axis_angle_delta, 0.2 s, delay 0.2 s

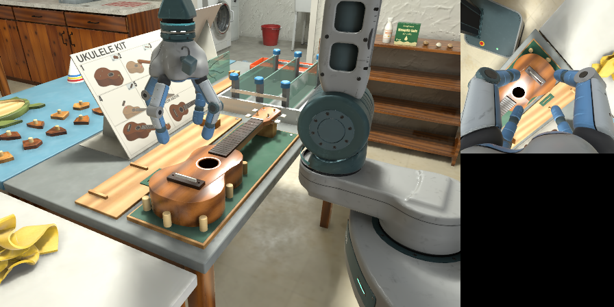R 480 -141 194, 2 6 -100, 90 -43 -1, 92, tips 0 -56 158, 55 0 157, 0 55 157, -55 0 158. Base. Camera 349 516 495, 5 -88 -48, -100 -5 -1

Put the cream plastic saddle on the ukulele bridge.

done
